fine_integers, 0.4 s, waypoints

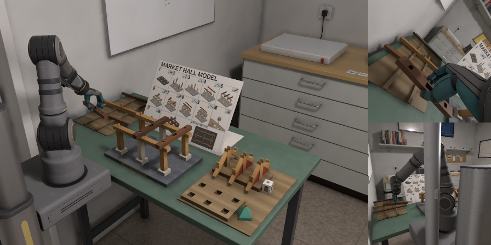R 387 224 102, 0 1 -100, 99 -15 0, 15, tips 13 25 104, 18 52 105, 3 53 106. Base. Camera -498 -949 803, 69 54 -48, 61 -79 0
38666,22370,10192,-23846,-20425,-101,1535,1295,2451,10396,1793,5241,10484,323,5251,10578,0,0,0

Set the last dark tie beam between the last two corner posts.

37937,14163,14158,-28572,-13117,50,123,1376,3666,10059,1750,4482,10250,341,4776,10416,20,4,0
